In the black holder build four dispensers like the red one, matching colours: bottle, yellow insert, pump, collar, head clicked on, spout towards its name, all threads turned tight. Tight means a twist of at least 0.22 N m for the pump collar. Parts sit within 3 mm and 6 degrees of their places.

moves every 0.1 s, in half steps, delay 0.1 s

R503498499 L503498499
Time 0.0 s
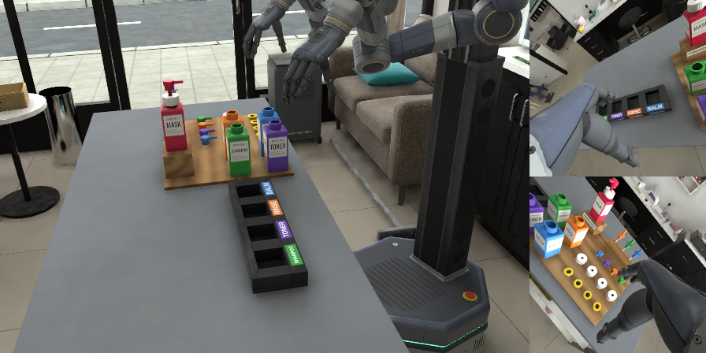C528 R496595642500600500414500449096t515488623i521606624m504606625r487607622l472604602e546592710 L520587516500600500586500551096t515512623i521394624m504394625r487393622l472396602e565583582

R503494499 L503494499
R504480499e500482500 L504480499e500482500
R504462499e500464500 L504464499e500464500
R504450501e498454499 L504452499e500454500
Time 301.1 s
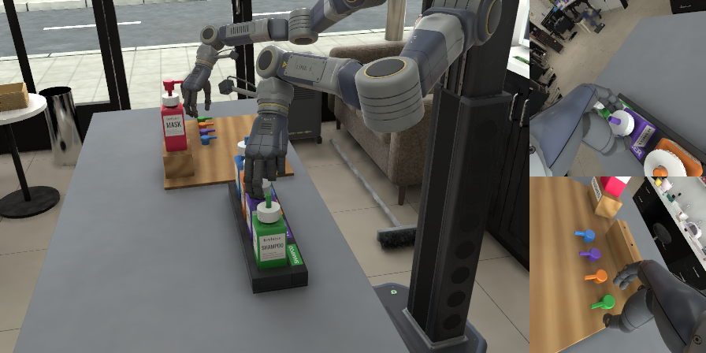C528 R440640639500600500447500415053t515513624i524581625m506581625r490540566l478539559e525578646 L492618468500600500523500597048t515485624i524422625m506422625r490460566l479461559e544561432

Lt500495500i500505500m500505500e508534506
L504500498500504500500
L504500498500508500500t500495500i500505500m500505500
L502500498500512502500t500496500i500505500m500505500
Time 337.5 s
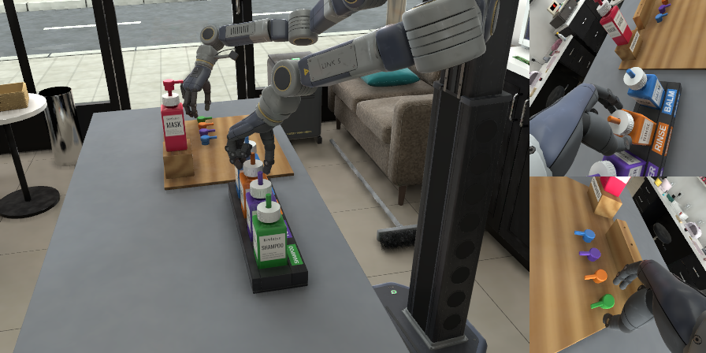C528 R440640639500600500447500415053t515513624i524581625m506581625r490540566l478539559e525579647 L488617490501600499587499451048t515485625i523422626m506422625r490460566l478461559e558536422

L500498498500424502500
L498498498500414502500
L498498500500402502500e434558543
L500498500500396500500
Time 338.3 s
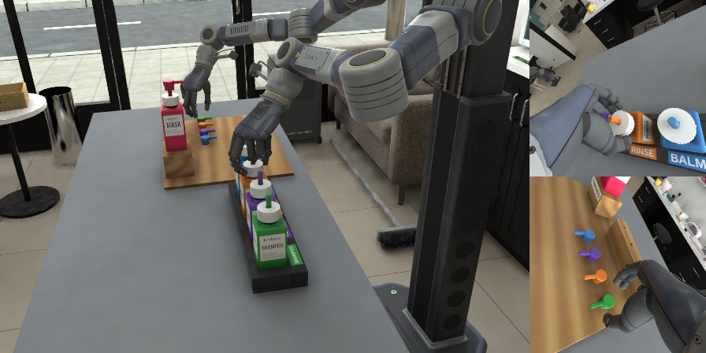C528 R440640639500600500447500415053t515513624i524581625m506581625r490540566l478539559e524578646 L488617490499600500568501573048t515485625i523422626m506422625r490460566l478461559e537560438

L502500500500474500500
hold
L504498496
Lt500496500i500504500m500503500
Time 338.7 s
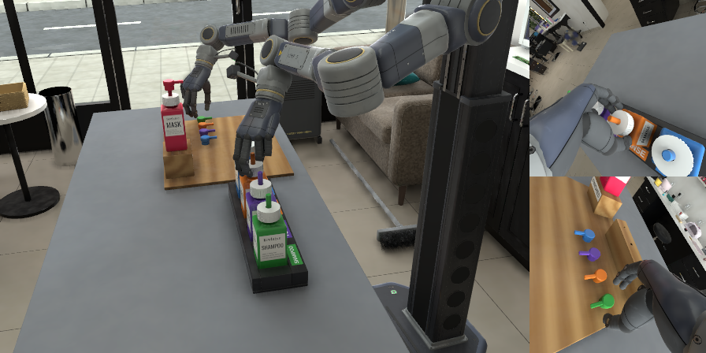C528 R440640639500600500447500415053t515513624i524581625m506581625r490540566l478539559e525578646 L488617490499600500544500590048t515485625i523422626m506422625r490460566l478461559e532559444

L502500498500504500500t500495500i500505500m500505500e498490500
L502500500500508500500t500495500i500505500m500505500e496480500
L502500500500510500500t500495500i500505500m500505500e498478496
L504500498500516500500t500496500i500506500m500505500e502480492
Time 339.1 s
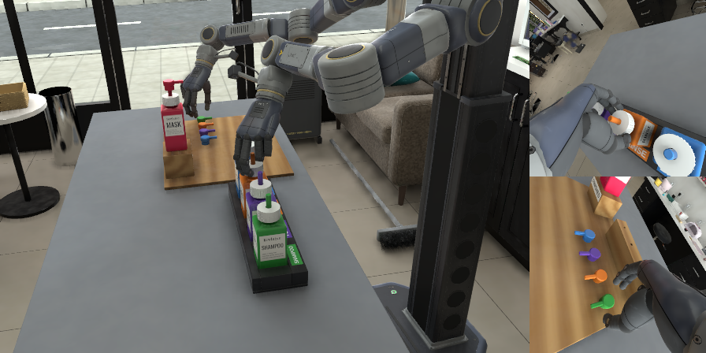C528 R440640639500600500447500415053t515513624i524581625m506581625r490540566l478539559e524578646 L488617490500600500546500589039t515481625i523426626m506426625r490460566l478461559e531557444

L504500498500530500500t500497499i500502499m500502499
L504500498500546500500t501485496i499507498m500506497r500500498l501500498e521476471
L502502498500572500500t501473492i499511497m500510496r500500497e544480450
L502500498500594500500t502470491i499514497m500513496r500500497l501500497
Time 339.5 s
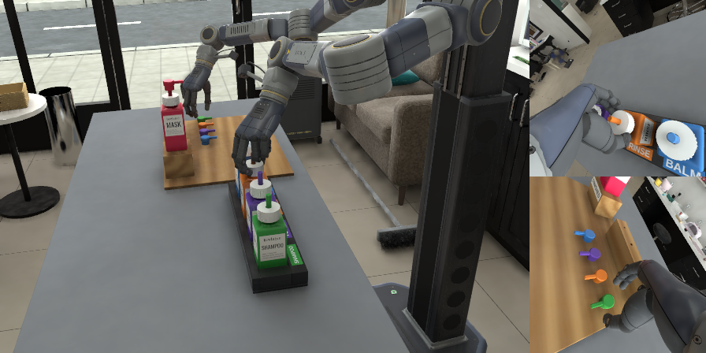C528 R440640639500600500447500415053t515513624i524581625m506581625r490540566l478539559e525578646 L488618490500600500565500576035t516479624i524428625m506429625r490460566l478461559e534552440

L504500498500604500500m500513496r500500497e579462430
L504500498502606500500t501472491i498516496m500514495r500500497l501500498
L502500498502600500500r500500497l500500498e570444455
L502502500502592500500r500500497l500500498
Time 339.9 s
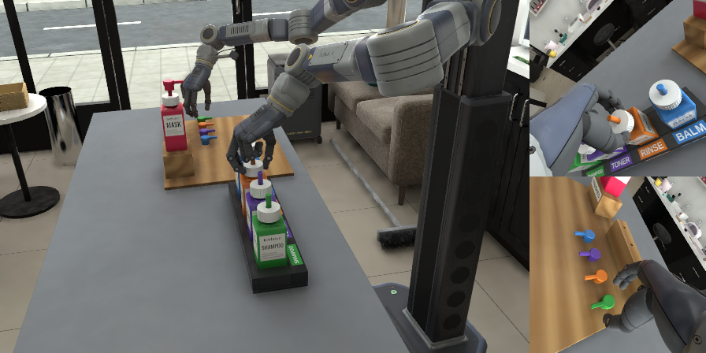C528 R440640639500600500447500415053t515513624i524581625m506581625r490540566l478539559e525579646 L488618490500600499598500522033t516477624i524429625m506429625r490460562l479461556e550545426

L502500498500578500500
L502500498502558500500r500499497l500499498
L502500498502544500500e487438519
L502500498500540500500
